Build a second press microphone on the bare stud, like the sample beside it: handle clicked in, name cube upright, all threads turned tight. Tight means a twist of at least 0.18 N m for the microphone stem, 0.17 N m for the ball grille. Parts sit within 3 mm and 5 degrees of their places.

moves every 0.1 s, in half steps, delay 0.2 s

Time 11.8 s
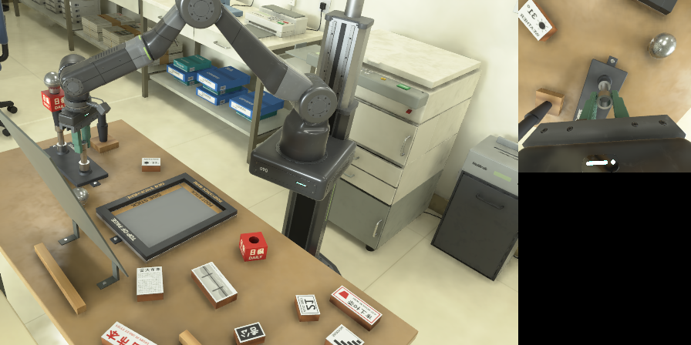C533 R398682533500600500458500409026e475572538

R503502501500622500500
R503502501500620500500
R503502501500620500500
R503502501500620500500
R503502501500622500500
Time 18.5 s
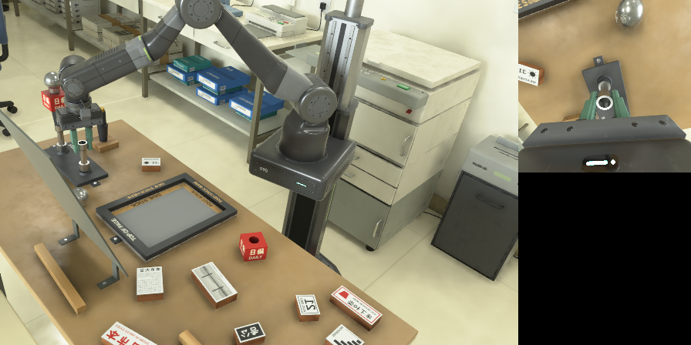C533 R398683533500600500413500451027e475572538

R503498501500614500500
R503498501500612500500
R503498501500612500500
R503498501500614500500
R503498501500614500500
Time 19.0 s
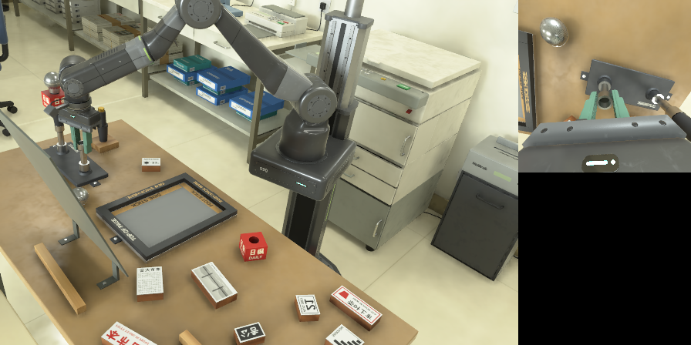C533 R398683533500600500409500541027e475572538

R503498501500614500500
R503498501500612500500
R503498501500612500500
R503498501500614500500
R503498501500614500500
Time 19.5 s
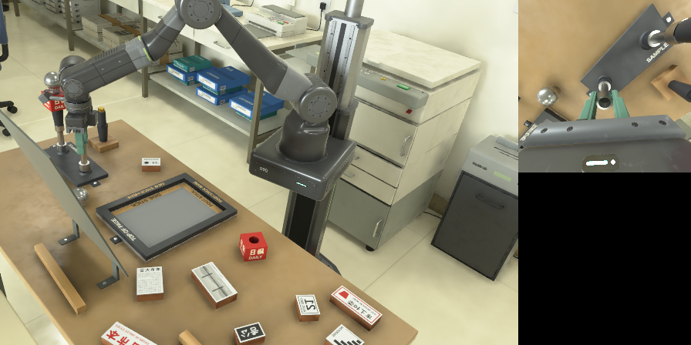C533 R398683533500600500501500600027e475572538

R503498501500612500500
R503498501500612500500
R503498501500614500500
R503498501500614500500
R503498501500612500500
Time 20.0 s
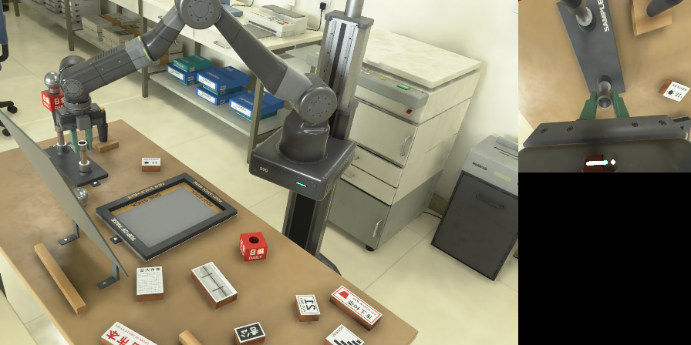C533 R398683533500600500587500549027e475572538

R503498501500612500500
R503498501500614500500
R503498501500614500500
R503498501500606500500
R503498501500566500500
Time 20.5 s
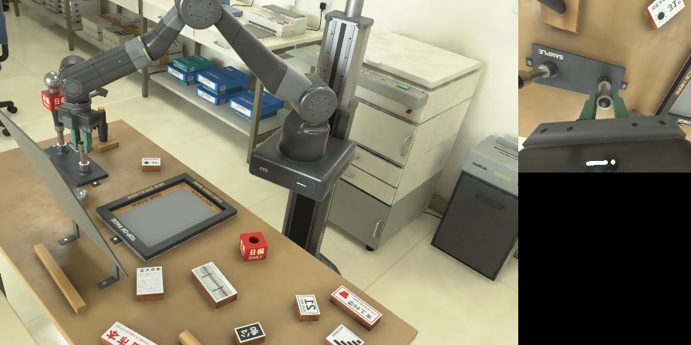C533 R398683533500600500586500449027e475572538

R503498501500524500500
hold
hold
R503498501500500500511
hold
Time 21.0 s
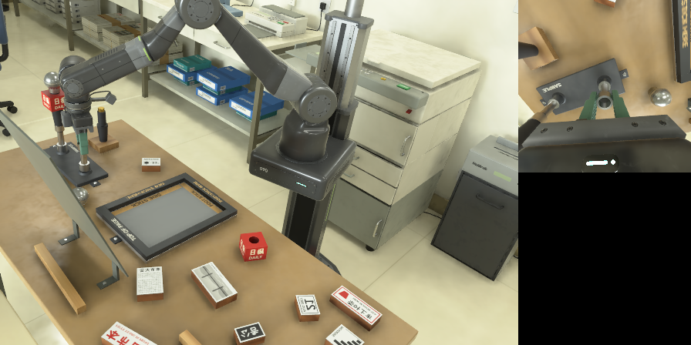C533 R398683533500600500550500414027e475572538

hold
hold
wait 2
R503498501500492500500
R503498501500454500500
R503498501500412500500
